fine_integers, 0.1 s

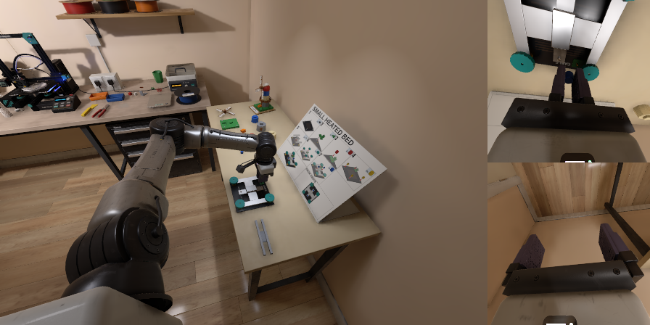R 351 -121 937, 0 0 -100, -1 100 0, 94. L 408 541 871, 0 0 -100, 5 100 0, 15. Base. Head 73 45. Camera 184 78 1462, 21 68 -70, 96 -29 0
35064,-12104,93733,-162,31404,-53,9400,40813,54101,87122,-860,-31392,13,1499,0,0,0,12718,7804

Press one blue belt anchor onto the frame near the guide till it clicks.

35072,-12105,93739,-164,31398,-56,9400,39797,52284,86380,-859,-31365,119,0,-7,3,3,12713,7804
